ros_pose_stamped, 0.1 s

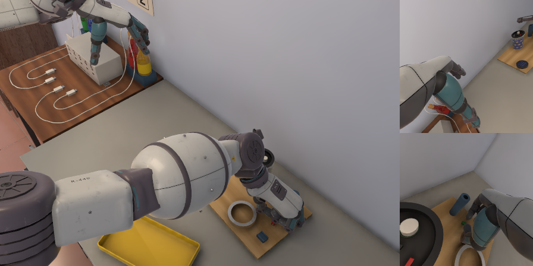R 929 -528 23, 0 1 -100, 56 -83 -1, 4, tips 24 41 133, 26 76 135, 9 54 93. L 693 -26 275, 0 0 -100, -100 0 0, 119, tips 21 14 152, 30 -130 154, 6 -130 154. Camera 588 -840 809, 26 62 -74, 92 -39 0
right_pose: {position: {x: 0.9291, y: -0.5281, z: 0.0233}, orientation: {x: -0.956, y: -0.293, z: -0.001, w: 0.005}}
right_gripper: {position: 0.0045}
right_thumb: {thumb_x: 0.0239, thumb_y: 0.0405, thumb_z: 0.1330}
right_index: {index_x: 0.0264, index_y: 0.0763, index_z: 0.1354}
right_middle: {middle_x: 0.0086, middle_y: 0.0545, middle_z: 0.0927}
left_pose: {position: {x: 0.6932, y: -0.0260, z: 0.2753}, orientation: {x: 0.707, y: -0.707, z: 0.000, w: 0.000}}
left_gripper: {position: 0.1190}
left_thumb: {thumb_x: 0.0214, thumb_y: 0.0135, thumb_z: 0.1519}
left_index: {index_x: 0.0299, index_y: -0.1296, index_z: 0.1536}
left_middle: {middle_x: 0.0058, middle_y: -0.1301, middle_z: 0.1545}

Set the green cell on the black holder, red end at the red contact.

right_pose: {position: {x: 0.9304, y: -0.5276, z: 0.0183}, orientation: {x: -0.956, y: -0.293, z: -0.001, w: 0.005}}
right_gripper: {position: 0.0046}
right_thumb: {thumb_x: 0.0240, thumb_y: 0.0402, thumb_z: 0.1330}
right_index: {index_x: 0.0261, index_y: 0.0764, index_z: 0.1354}
right_middle: {middle_x: 0.0086, middle_y: 0.0547, middle_z: 0.0925}
